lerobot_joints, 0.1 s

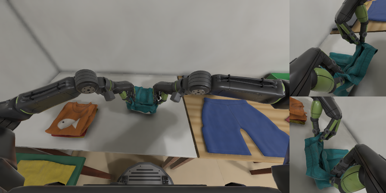R joints 92 52 -95 125 69 -43 41, 419 -54 906, 0 23 -97, 70 69 16, 1, tips 16 30 124, 22 46 124, 5 48 126, -13 47 122, -27 49 109. L joints 70 52 -68 125 70 -56 30, 421 66 907, -1 -23 -97, -70 70 -16, 0, tips 15 -38 125, 21 -52 126, 4 -53 126, -12 -44 120, -28 -48 109. Torso joints 331. Base. Camera 100 0 1297, 66 0 -75, 0 -100 0
{"right_j1.pos": 92.0, "right_j2.pos": 51.5, "right_j3.pos": -94.7, "right_j4.pos": 125.2, "right_j5.pos": 68.8, "right_j6.pos": -43.2, "right_j7.pos": 40.9, "right_grip.pos": 2, "right_thumb_x.pos": 16.1, "right_thumb_y.pos": 30.4, "right_thumb_z.pos": 124.4, "right_index_x.pos": 21.7, "right_index_y.pos": 46.1, "right_index_z.pos": 124.2, "right_middle_x.pos": 4.7, "right_middle_y.pos": 47.7, "right_middle_z.pos": 126.2, "right_ring_x.pos": -12.6, "right_ring_y.pos": 46.7, "right_ring_z.pos": 121.7, "right_little_x.pos": -27.1, "right_little_y.pos": 48.7, "right_little_z.pos": 109.3, "left_j1.pos": 69.6, "left_j2.pos": 51.8, "left_j3.pos": -68.2, "left_j4.pos": 124.7, "left_j5.pos": 70.1, "left_j6.pos": -55.9, "left_j7.pos": 29.9, "left_grip.pos": 0, "left_thumb_x.pos": 15.0, "left_thumb_y.pos": -38.0, "left_thumb_z.pos": 124.9, "left_index_x.pos": 20.6, "left_index_y.pos": -52.3, "left_index_z.pos": 126.0, "left_middle_x.pos": 4.3, "left_middle_y.pos": -52.5, "left_middle_z.pos": 125.8, "left_ring_x.pos": -11.7, "left_ring_y.pos": -43.7, "left_ring_z.pos": 119.6, "left_little_x.pos": -28.0, "left_little_y.pos": -48.5, "left_little_z.pos": 109.2, "t1.pos": 330.7, "forward.pos": 0.0, "left.pos": 0.0, "turn_left.pos": 0.0}

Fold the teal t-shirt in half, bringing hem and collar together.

{"right_j1.pos": 92.0, "right_j2.pos": 51.2, "right_j3.pos": -94.7, "right_j4.pos": 124.1, "right_j5.pos": 69.6, "right_j6.pos": -42.9, "right_j7.pos": 39.8, "right_grip.pos": 0, "right_thumb_x.pos": 16.3, "right_thumb_y.pos": 47.3, "right_thumb_z.pos": 119.6, "right_index_x.pos": 19.9, "right_index_y.pos": 37.4, "right_index_z.pos": 120.7, "right_middle_x.pos": 4.9, "right_middle_y.pos": 41.8, "right_middle_z.pos": 123.2, "right_ring_x.pos": -12.6, "right_ring_y.pos": 46.8, "right_ring_z.pos": 121.7, "right_little_x.pos": -27.0, "right_little_y.pos": 48.7, "right_little_z.pos": 109.3, "left_j1.pos": 69.7, "left_j2.pos": 51.4, "left_j3.pos": -68.2, "left_j4.pos": 123.8, "left_j5.pos": 70.1, "left_j6.pos": -56.0, "left_j7.pos": 29.8, "left_grip.pos": 0, "left_thumb_x.pos": 20.1, "left_thumb_y.pos": -75.6, "left_thumb_z.pos": 105.2, "left_index_x.pos": 19.2, "left_index_y.pos": -31.0, "left_index_z.pos": 115.6, "left_middle_x.pos": 4.5, "left_middle_y.pos": -41.3, "left_middle_z.pos": 120.5, "left_ring_x.pos": -11.6, "left_ring_y.pos": -42.8, "left_ring_z.pos": 119.8, "left_little_x.pos": -27.9, "left_little_y.pos": -48.5, "left_little_z.pos": 109.2, "t1.pos": 330.7, "forward.pos": 0.0, "left.pos": 0.0, "turn_left.pos": 0.0}
